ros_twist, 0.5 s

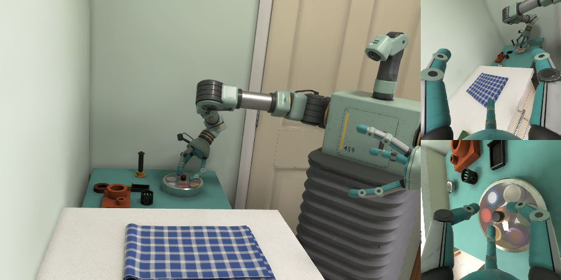R 281 -585 873, 72 2 -69, -69 -2 -72, 55, tips 0 -32 147, 33 21 147, -30 19 147. L 476 116 1184, 5 -100 -8, -100 -4 -3, 142, tips 0 82 147, 71 -41 147, -71 -41 147. Base. Camera 1366 373 1455, -75 -59 -29, -63 77 9

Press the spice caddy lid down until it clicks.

right_twist: {linear: {x: -0.058, y: 0.000, z: 0.163}, angular: {x: 0.00, y: 0.00, z: 0.00}}
right_gripper: {position: 0.070}
right_thumb: {thumb_x: 0.000, thumb_y: -0.020, thumb_z: 0.000}
right_index: {index_x: 0.001, index_y: -0.003, index_z: -0.002}
right_middle: {middle_x: -0.009, middle_y: 0.003, middle_z: -0.001}
left_twist: {linear: {x: 0.000, y: 0.001, z: 0.000}, angular: {x: 0.00, y: 0.00, z: 0.00}}
left_gripper: {position: 0.142}
left_thumb: {thumb_x: 0.000, thumb_y: 0.000, thumb_z: 0.000}
left_index: {index_x: 0.000, index_y: 0.000, index_z: 0.000}
left_middle: {middle_x: 0.000, middle_y: 0.000, middle_z: 0.000}
cmd_vel: {linear: {x: 0.000, y: 0.000}, angular: {z: 0.000}}
